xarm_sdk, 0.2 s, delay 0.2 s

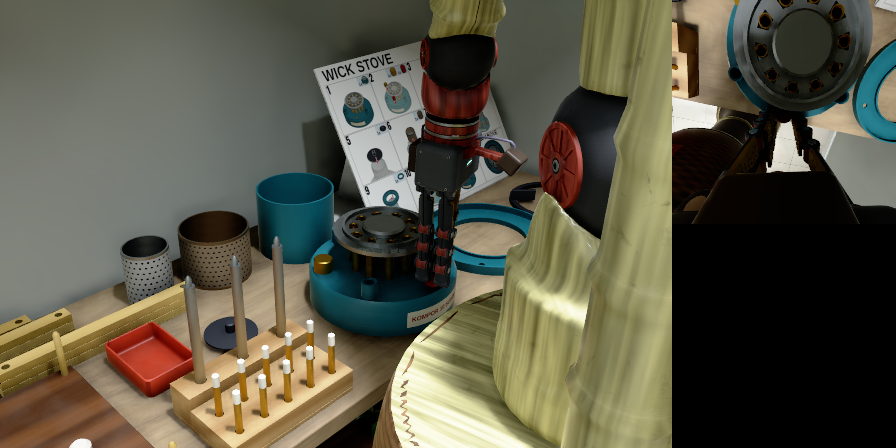R 325 -252 93, 2 1 -100, 17 -99 0, 23. Camera -80 435 564, 57 -68 -46, -77 -64 -1
arm.set_servo_cartesian([324.9, -251.7, 93.1, -179.9, -1.1, 9.7])
arm.set_gripper_position(146)

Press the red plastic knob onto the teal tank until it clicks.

arm.set_servo_cartesian([326.1, -251.2, 85.3, -179.9, -0.8, 9.7])
arm.set_gripper_position(62)
